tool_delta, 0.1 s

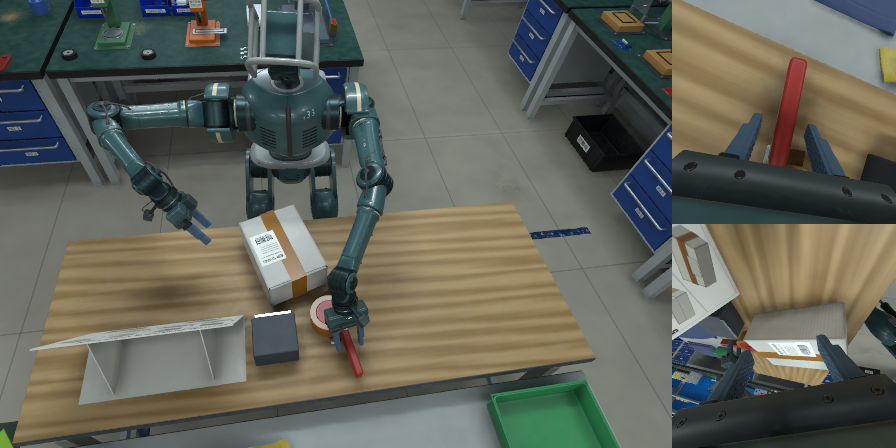R -317 977 720, 60 78 -16, -22 36 91, 80. L 97 1125 460, 15 89 -43, -95 0 -32, 55. Base. Camera 1167, 4 79 61, 100 -5 0

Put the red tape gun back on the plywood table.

L506500476500500500500 B500500500
